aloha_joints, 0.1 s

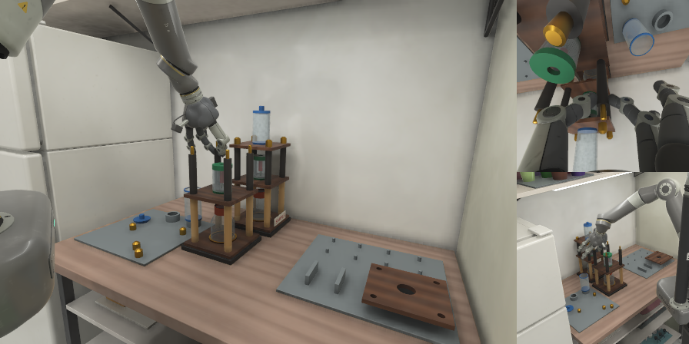R joints -14 28 35 101 -62 41 -34, 595 402 290, 48 17 -86, -23 97 6, 14, tips 0 -20 175, 30 95 176, 0 17 177, -30 99 175. Torso joints 803. Base. Camera 187 -419 417, 56 80 -21, 82 -57 2
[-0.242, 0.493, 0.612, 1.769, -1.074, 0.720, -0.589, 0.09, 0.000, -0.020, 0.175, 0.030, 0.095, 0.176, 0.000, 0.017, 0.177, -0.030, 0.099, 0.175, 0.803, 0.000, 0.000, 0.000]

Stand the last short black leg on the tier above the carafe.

[-0.250, 0.508, 0.601, 1.773, -1.085, 0.709, -0.573, 0.00, 0.000, 0.006, 0.162, 0.030, 0.095, 0.176, 0.000, -0.024, 0.153, -0.030, 0.098, 0.175, 0.803, 0.000, 0.000, 0.000]
